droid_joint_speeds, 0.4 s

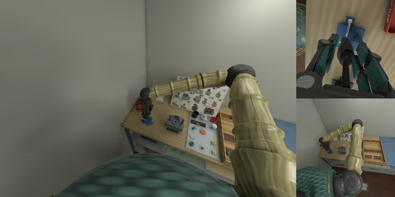R joints 96 25 67 114 -94 -69 21, 600 38 989, 0 0 -100, 93 -38 0, 38. Torso joints 815. Base. Head 3 46. Camera 131 3 1664, 69 3 -72, 5 -100 0

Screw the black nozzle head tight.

[0.06, -0.02, -0.03, 0.01, 0.04, 0.02, -1.94, 0.66, -0.016, 0.000, 0.000, 0.000, 0.00, 0.00]
